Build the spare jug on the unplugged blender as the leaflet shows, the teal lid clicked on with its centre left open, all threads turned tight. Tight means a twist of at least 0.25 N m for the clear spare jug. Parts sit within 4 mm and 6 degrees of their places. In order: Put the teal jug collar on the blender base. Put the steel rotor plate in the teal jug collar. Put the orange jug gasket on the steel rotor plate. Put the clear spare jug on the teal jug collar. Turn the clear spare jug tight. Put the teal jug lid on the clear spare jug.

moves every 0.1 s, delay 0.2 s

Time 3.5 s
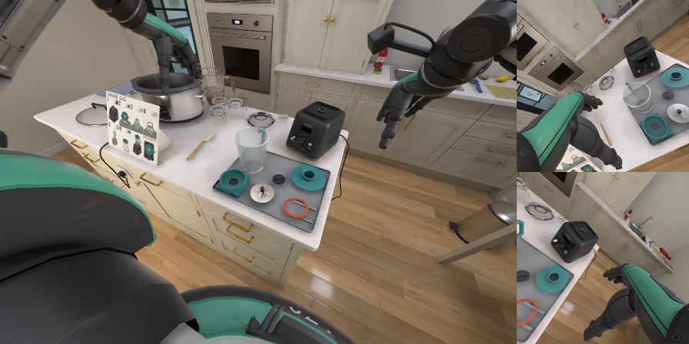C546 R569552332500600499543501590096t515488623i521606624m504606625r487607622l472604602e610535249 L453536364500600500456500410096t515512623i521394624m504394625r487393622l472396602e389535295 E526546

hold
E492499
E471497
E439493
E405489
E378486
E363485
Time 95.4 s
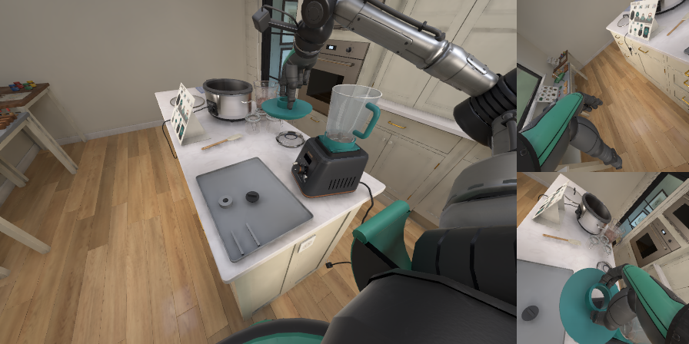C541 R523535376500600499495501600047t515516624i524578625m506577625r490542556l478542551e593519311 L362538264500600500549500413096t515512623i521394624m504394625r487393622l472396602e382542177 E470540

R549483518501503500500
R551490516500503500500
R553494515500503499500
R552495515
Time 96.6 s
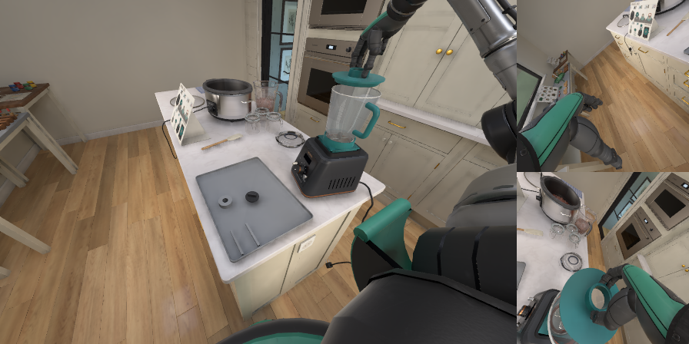C541 R575524393500600499503501600047t515516624i524578625m506577625r490542556l478542551e600524304 L362537264500600500549500413096t515512623i521394624m504394625r487393622l472396602e381542177 E470540

hold
hold
hold
R497502491
R494506483
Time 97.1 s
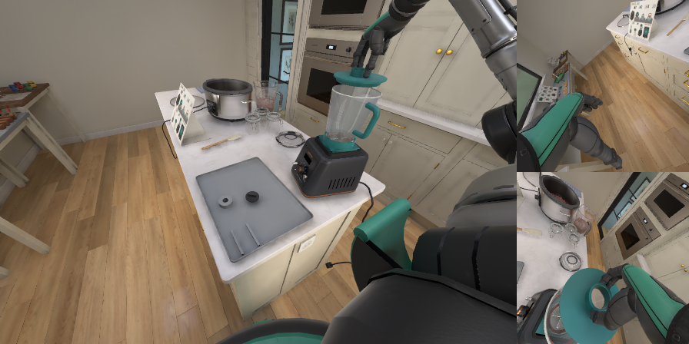C541 R576524394500600500503500600047t515516624i524578625m506577625r490542556l478542551e600524304 L362537264500600500549500413096t515512623i521394624m504394625r487393622l472396602e381542177 E470540

R494508483501500500500
R496508489
R498509495
R499510499
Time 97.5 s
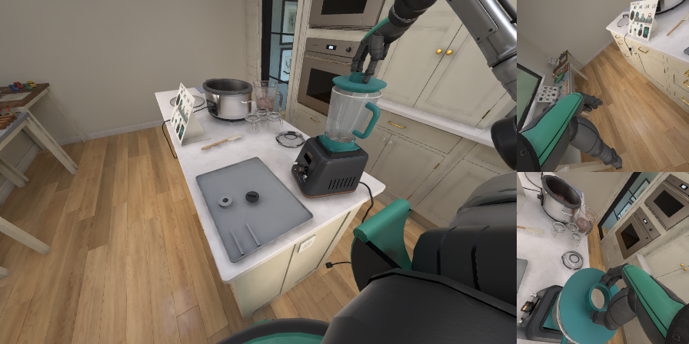C541 R574528388501600501503499600047t515515624i524578625m506577625r490542556l478542551e604527301 L362537264500600500549500413096t515512623i521394624m504394625r487393622l472396602e381542177 E470540

R500510500
R500508500
hold
hold
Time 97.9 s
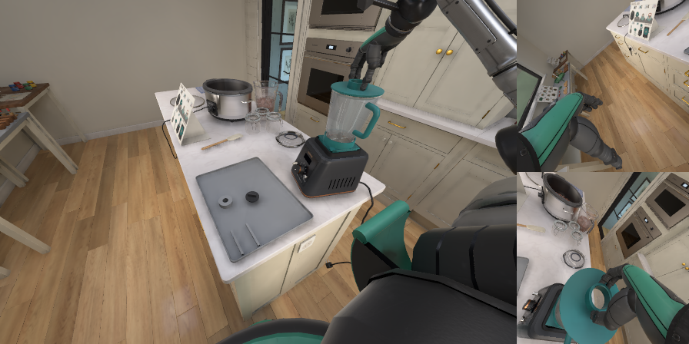C541 R574532387500600501503499600047t515515624i524577625m506577625r490542556l478542551e605529299 L362537264500600500549500413096t515512623i521394624m504394625r487393622l472396602e381542177 E470540

hold
hold
R499506500
R499510500
R500513500
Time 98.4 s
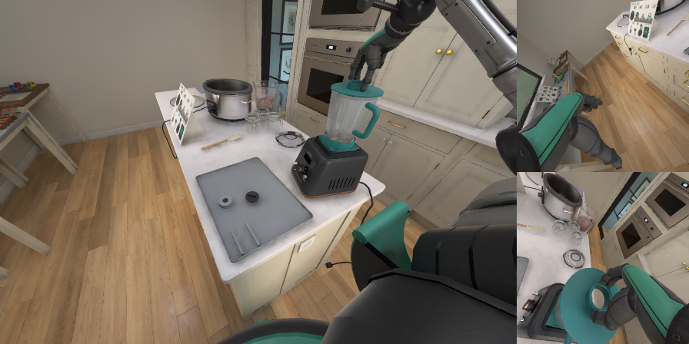C541 R573532387500600501503499600047t515515624i524578625m506577625r490542556l478542551e606529299 L362537264500600500549500413096t515512623i521394624m504394625r487393622l472396602e381542177 E470540

R500516500499500500500
hold
R500515501
R500509502
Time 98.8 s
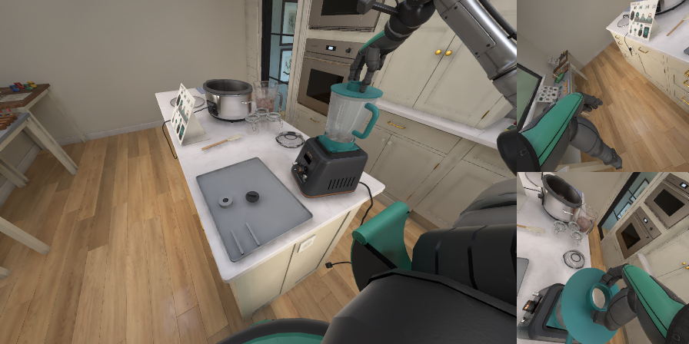C541 R574532388499600501504499600047t514517624i524579625m505578625r490542556l478542551e606529299 L362538264500600500549500413096t515512623i521394624m504394625r487393622l472396602e381542178 E470540

R500503501
R499496501
R499491500
R499490500
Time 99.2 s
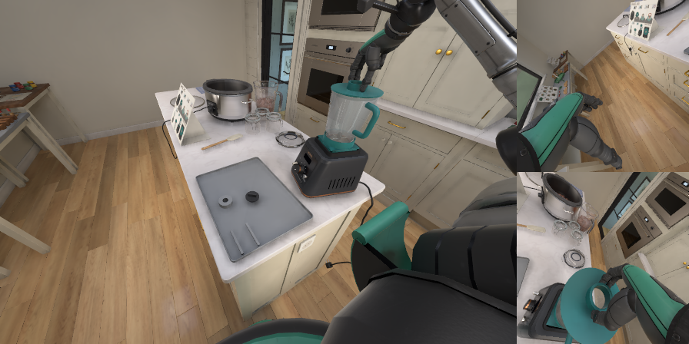C541 R573532387500600500503500600047t515516624i524578625m506577625r490542556l478542551e605529299 L362537264500600500549500413096t515512623i521394624m504394625r487393622l472396602e381542177 E470540

hold
hold
Rt503536490i498479496r500501500
hold
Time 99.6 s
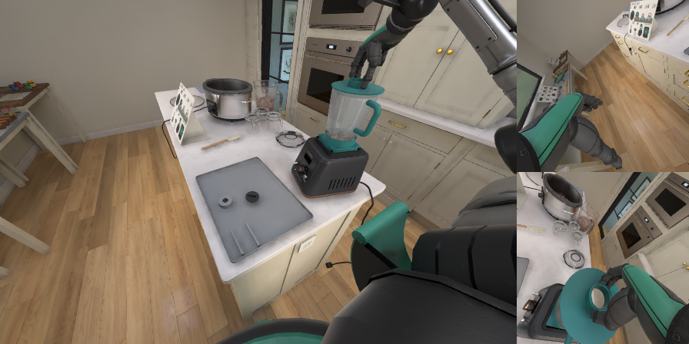C541 R573530387500600500503500600047t515516624i524578625m506577625r490542556l478542551e605528299 L362537264500600500549500413096t515512623i521394624m504394625r487393622l472396602e381541177 E470540

hold
R499502499
R499506499t502528493i498485497m500487496
R500504499t501510499i499495499m500496499
Rt501500500i500501500m500501500
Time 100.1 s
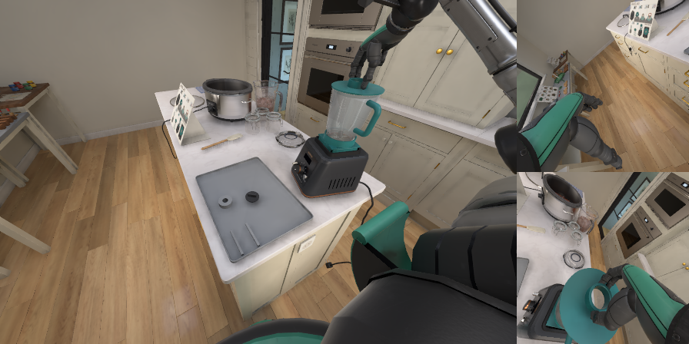C541 R573531387500600500503500600047t514515624i524578625m506577625r490543556l478542551e605529299 L362537264500600500549500413096t515512623i521394624m504394625r487393622l472396602e381541177 E470540

Rt501499500i500501500m500501500
Rt501498500i500502500m500501500
Rt501498500i500502500m500502500
Rt501494500i500505500m500505500r500499501l500499501
Rt500491500i500510500m500511500r500500503l500500503
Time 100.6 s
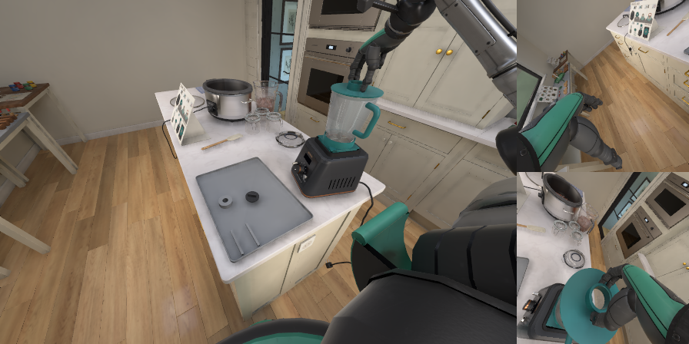C541 R573532387500600500503500600052t514512624i524580625m506579625r490543556l478542551e606529299 L362537264500600500549500413096t515512623i521394624m504394625r487393622l472396602e381542177 E470540

Rt500489500i500513500m500513500r500499504l500499504
Rt500493500i500508500m500508500l501498506
Ri500502500r500497504
Rr500498504l500500502
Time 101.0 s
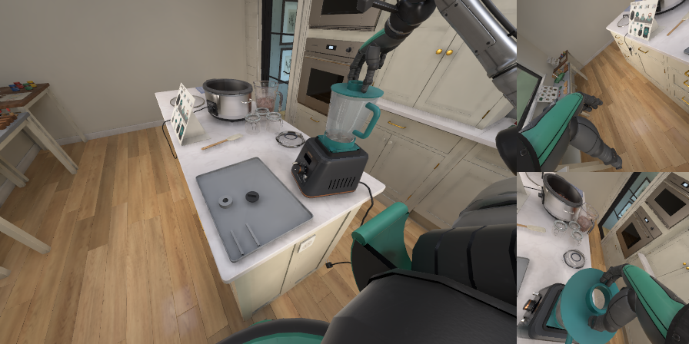C541 R573532387500600500503500600074t515502625i524592626m506591625r490542560l478541554e606529299 L362537264500600500549500413096t515512623i521394624m504394625r487393622l472396602e381542177 E470540

R500498499r500498503l500500502
R500490499r500500502
R500481499t500501500r500500502
R499474496
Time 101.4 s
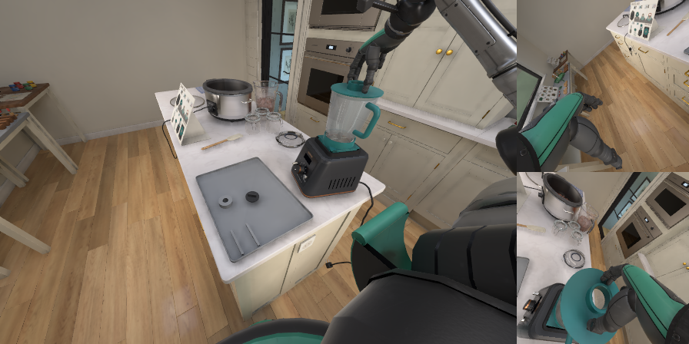C541 R573531387500600500503500600077t515501624i524593626m506592625r490539564l478540558e605529299 L362537264500600500549500413096t515512623i521394624m504394625r487393622l472396602e381542177 E470540

R497472489t500497500i500503500m500504500r500501501l501499501
R495477476t500491500i500509500m500509500
R493484465t500487499i500509500m500513500
R492488459i500508499
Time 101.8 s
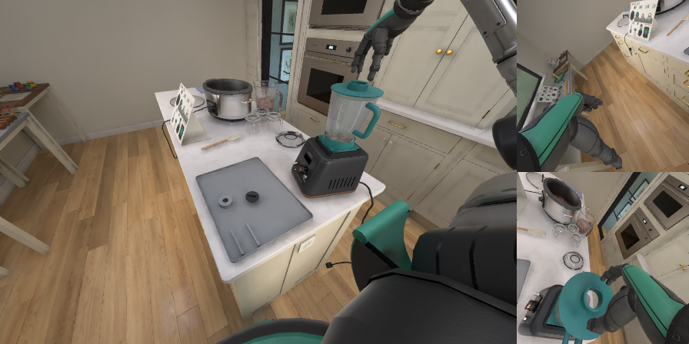C541 R573521384500600501503499600080t515499625i524595626m506595625r490540566l479539560e604526301 L362537264500600500549500413096t515512623i521394624m504394625r487393622l472396602e381542177 E470540

R492490459i500505499
R493492465
R494494472
R495496482
